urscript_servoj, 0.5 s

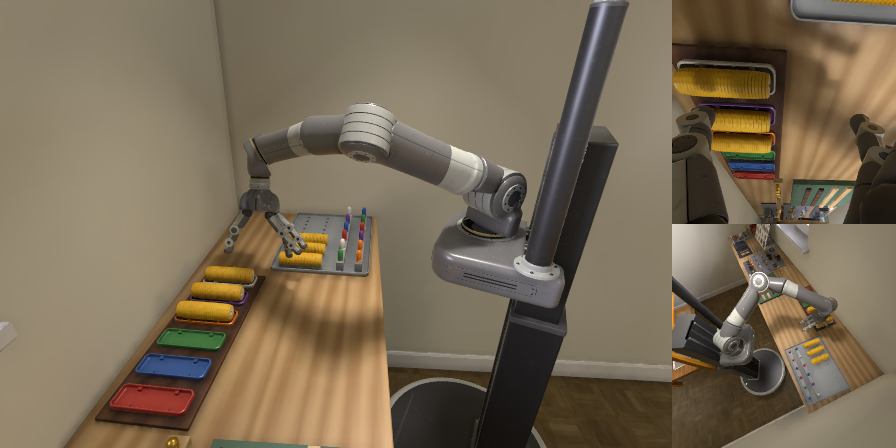R joints -52 63 -66 86 41 99 104, 642 216 126, -9 27 -96, -94 -35 -1, 152, tips 0 -91 176, 30 124 157, 0 89 178, -30 121 160. Torso joints 810. Base. Camera 16 959 660, 41 -81 -43, -89 -45 1
servoj([-0.9110, 1.0921, -1.1556, 1.4961, 0.7178, 1.7255, 1.8153])
rq_move(0)
set_thumb([0.000, -0.091, 0.176])
set_index([0.030, 0.124, 0.157])
set_middle([0.000, 0.089, 0.178])
set_ring([-0.030, 0.121, 0.160])
set_torso([0.810])
set_base([0.000, 0.000, 0.0000])

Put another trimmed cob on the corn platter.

servoj([-0.8137, 1.0683, -1.2299, 1.6149, 0.6418, 1.6148, 1.6586])
set_middle([0.000, 0.088, 0.179])
set_ring([-0.030, 0.124, 0.157])
set_base([0.000, 0.000, 0.0001])
